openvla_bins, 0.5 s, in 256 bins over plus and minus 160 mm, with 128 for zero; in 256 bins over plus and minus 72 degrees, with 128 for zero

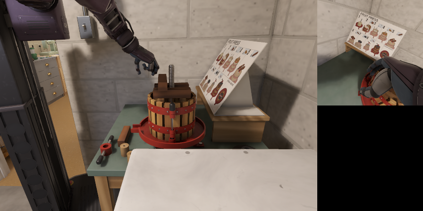R -50 -135 719, -4 73 68, 100 -1 6, 42, tips 13 12 105, 20 67 105, 5 67 106, -8 34 55, -18 33 50. Base. Camera 423, -3 -93 -38

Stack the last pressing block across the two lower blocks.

73 198 150 125 128 128 132 128 128 128 128 128 128 128 128 128 128 128 128 128 128 128 128 128 128
